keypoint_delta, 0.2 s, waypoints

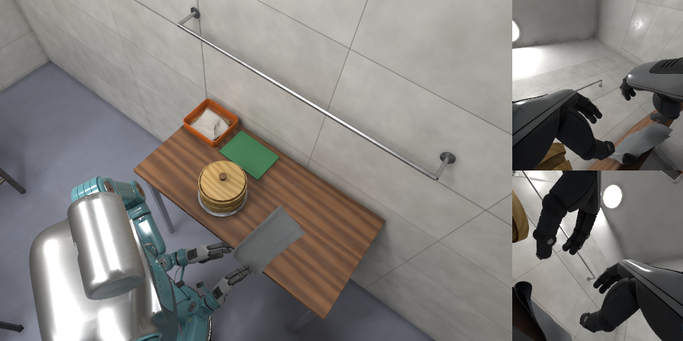R 34 1317 321, 83 14 54, 12 -99 7, 51, tips 15 14 124, 21 80 125, 4 80 125. L -46 1305 392, 86 46 22, -45 89 -12, 47, tips 15 -16 124, 21 -78 125, 4 -78 125. Base. Camera 1372, 5 87 50, 100 -6 0

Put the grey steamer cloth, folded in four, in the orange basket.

R493502512511497483510506482t500500500i500500500m500500500 L502496502490512497499507500t500500500i500500500m500501500
